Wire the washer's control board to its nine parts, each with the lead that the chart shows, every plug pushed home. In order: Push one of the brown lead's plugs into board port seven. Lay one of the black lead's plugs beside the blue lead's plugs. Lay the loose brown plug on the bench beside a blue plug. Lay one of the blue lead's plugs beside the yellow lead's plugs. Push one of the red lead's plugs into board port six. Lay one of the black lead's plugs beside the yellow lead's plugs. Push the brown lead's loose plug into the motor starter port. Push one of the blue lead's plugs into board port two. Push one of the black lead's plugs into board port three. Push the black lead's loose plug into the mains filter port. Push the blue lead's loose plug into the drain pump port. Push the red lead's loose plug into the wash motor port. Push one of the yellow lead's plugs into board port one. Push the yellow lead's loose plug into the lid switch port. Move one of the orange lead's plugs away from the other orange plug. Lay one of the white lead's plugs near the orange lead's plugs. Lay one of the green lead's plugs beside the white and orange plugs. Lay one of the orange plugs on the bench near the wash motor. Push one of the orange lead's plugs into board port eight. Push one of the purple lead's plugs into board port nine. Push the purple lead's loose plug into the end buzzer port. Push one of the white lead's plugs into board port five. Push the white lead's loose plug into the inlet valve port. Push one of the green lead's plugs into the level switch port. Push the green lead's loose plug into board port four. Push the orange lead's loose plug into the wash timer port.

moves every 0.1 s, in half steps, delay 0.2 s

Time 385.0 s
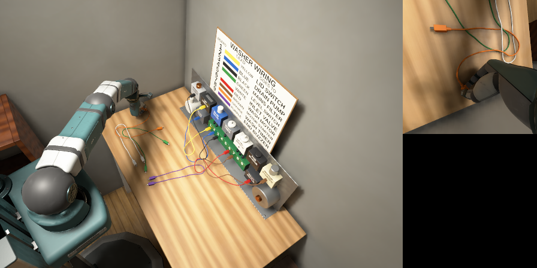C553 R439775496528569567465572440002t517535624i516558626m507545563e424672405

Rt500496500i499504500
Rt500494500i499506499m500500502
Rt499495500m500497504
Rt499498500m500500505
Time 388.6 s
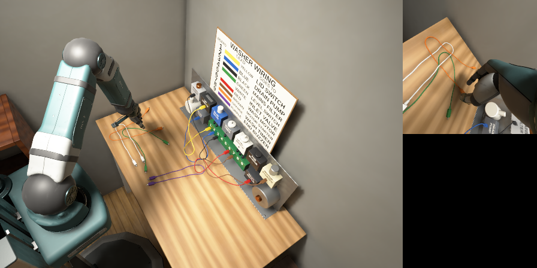C553 R445748448537593494470519593015t515526624i515568626m506543574e431612393

R514492451518556528500
R514492451518556528500
R513494449519556531500
R513494449520556532500
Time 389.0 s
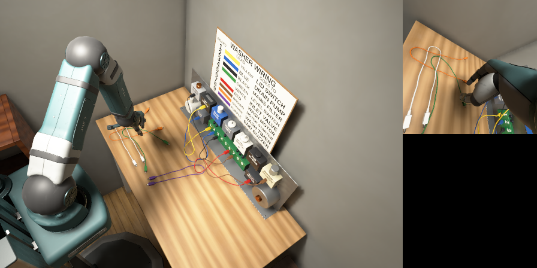C553 R447747438514599496508503600015t515526624i515568626m506543574e434609390

R513494449521554530500
R513496449521554530500
R513496449522554533500
R511496448524554533500
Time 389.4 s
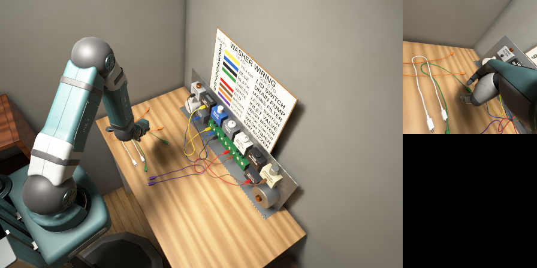C553 R448745428492599510547495588015t515526624i515568626m506543574e439607388

R511500448523550531500
R510508450524546529500
R507520461519538525500
R507532477511522514500
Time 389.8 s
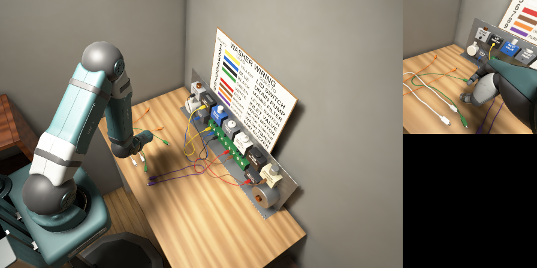C553 R450745417476590535580497560015t515526624i515568626m506543574e446612388

R503532488506510507500
hold
hold
hold
